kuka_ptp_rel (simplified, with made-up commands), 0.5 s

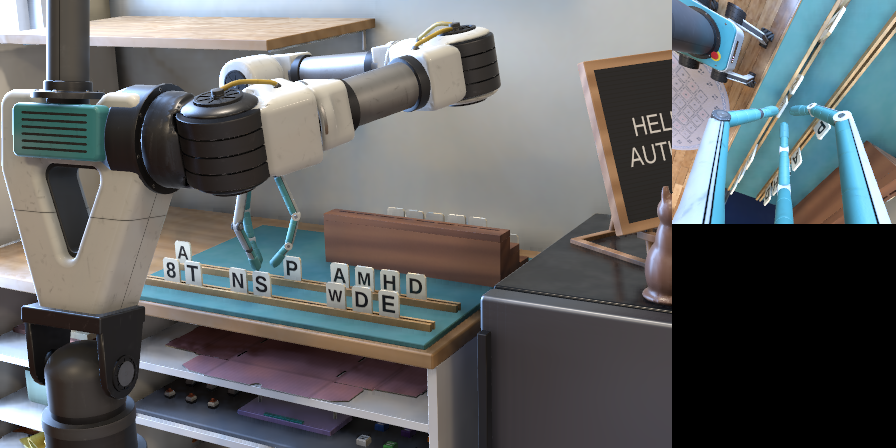R joints 108 31 -98 113 -84 84 -94, 438 -11 80, 0 0 -100, 100 -7 0, 21, tips 0 -17 199, 14 8 199, -15 9 199. Torso joints 230. Base. Camera -1032 -937 615, 85 46 -27, 46 -89 -5

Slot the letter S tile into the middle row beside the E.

PTP_REL {A1 -2.41, A2 -0.33, A3 -1.55, A4 0.06, A5 -3.00, A6 -1.80, A7 0.56}
GRIP(12.4)
SET_thumb({thumb_x 0.0, thumb_y 4.1, thumb_z 0.0})
SET_index({index_x -3.1, index_y -2.0, index_z 0.1})
SET_middle({middle_x 4.0, middle_y -3.1, middle_z 0.1})
